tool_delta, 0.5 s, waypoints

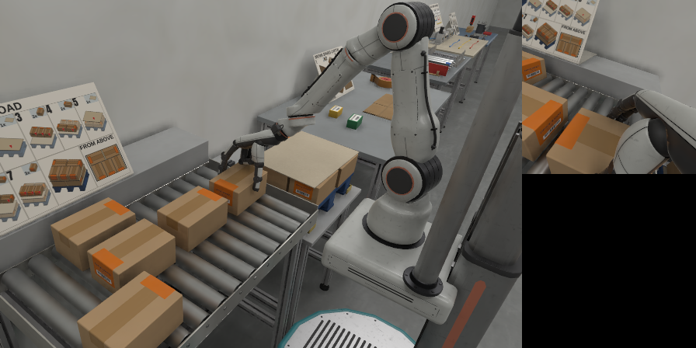R -13 674 1101, -21 93 -30, -84 -1 54, 113, tips 21 -1 178, 34 133 178, 9 133 178, -14 58 86, -30 57 77. Base. Camera 816, 5 51 86, 100 -9 0

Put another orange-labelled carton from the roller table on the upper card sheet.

R515501444500500500485t501527502i499484501m500483499r500501495l500501496 B500500500
